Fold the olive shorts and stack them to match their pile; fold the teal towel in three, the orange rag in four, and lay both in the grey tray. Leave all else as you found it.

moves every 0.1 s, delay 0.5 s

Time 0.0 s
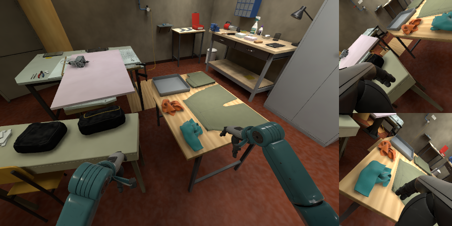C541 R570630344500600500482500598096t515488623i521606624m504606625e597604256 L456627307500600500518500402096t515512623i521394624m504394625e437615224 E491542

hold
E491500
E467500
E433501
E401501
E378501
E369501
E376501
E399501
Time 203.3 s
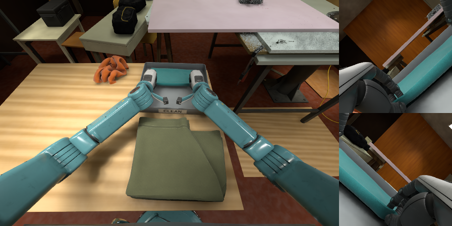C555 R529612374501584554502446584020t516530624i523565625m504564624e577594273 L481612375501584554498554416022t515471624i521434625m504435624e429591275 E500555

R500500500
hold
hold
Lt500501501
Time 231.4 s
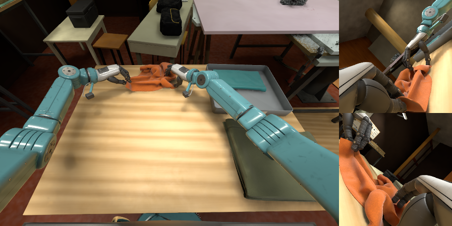C555 R503615383467587538443450565055t515512624i521581625m504582625e569580289 L449608373546583532432556452000t515461626i521447626m505450627e413581278 E500555

L488501499
L491501499500499501500
Rt500495500 L493501499
L496501500
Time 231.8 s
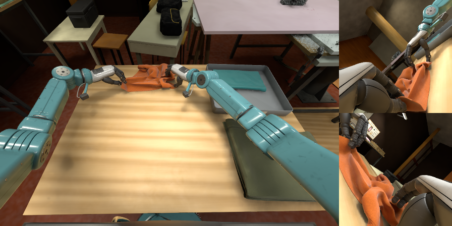C555 R503615383467587538443450565055t515512624i521581625m504582625e569580289 L443609372545583532432555451000t515461626i521447626m505450627e410580278 E500555

hold
hold
hold
hold
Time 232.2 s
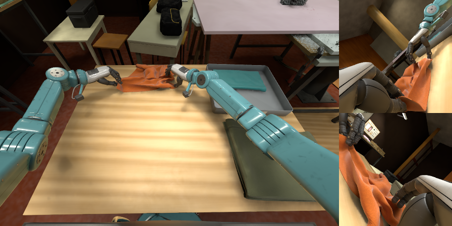C555 R503615384467587538443450565055t515512624i521581625m504582625e569580289 L438609372544584533433555450000t515461626i521447626m505450627e409580277 E500555

hold
R501503498499499499500t500502500i500496500m500496500 L500500499
R501504495497498498500t500509500i500490500m500490500 L501500497
R502504494496498497500t500503500i500498500m500499500 L501501496
R501503494496497496500t501513498i500491499m500496499 L501501495
R501502494495496495500t500501500i500497500m500496500 L501501495
R501502494495496495500t500502500i500496500m500495500 L501501495
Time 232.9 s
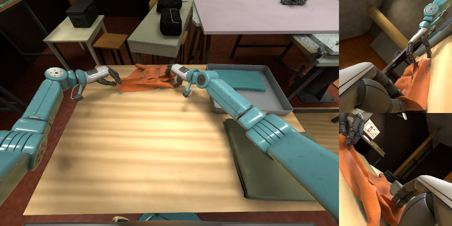C555 R503615383467587537442451565053t515513624i521581625m504581625e570580289 L438610372544584533433555450000t515461626i521447626m505450627e409580277 E500555

R501502493495496495500t500499501i500499500m500496500 L502501494
R501502493494496495500t501509499i500493499 L502501494
R501502493494495494500t502520495i500486497m500494498 L502501494
R500502494494495494500t502524493i499484496m500492498 L502502493
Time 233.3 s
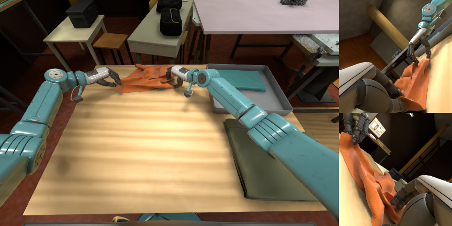C555 R504616380471591530437458565034t515524623i521572625m504575625e571578290 L439610370544584533433555450000t515461626i521447626m505450627e408581274 E500555

R499501494494495494500t501513496i500491498 L501502493e495501493
R498501494494495493500t500500501i500499500m500497500 L501502493
R499501495495496493500t499493504i500503502 L502501494
R499501495495496494500t499492503i500503502m500500501 L503501494
